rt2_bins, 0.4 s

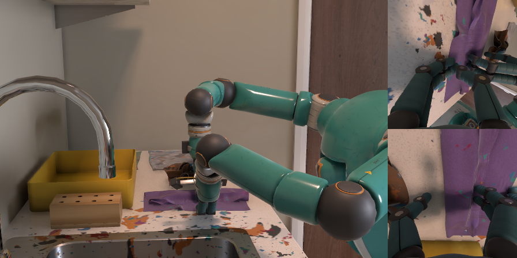R 490 -54 20, -1 -3 -100, -1 100 -3, 82, tips 0 -50 145, 12 50 146, -12 49 146. L 496 64 17, 0 -68 -73, 0 -73 68, 0, tips 0 4 145, 12 -2 146, -12 -2 146. Base. Camera 637 1159 412, -11 -98 -18, -99 11 -1

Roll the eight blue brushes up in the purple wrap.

0 128 128 128 128 128 128 89 128 128 128 128 128 128 128 128 128 128 131 128 128 128 128 255 128 132 130 128 124 129 128 124 129 128 128 128
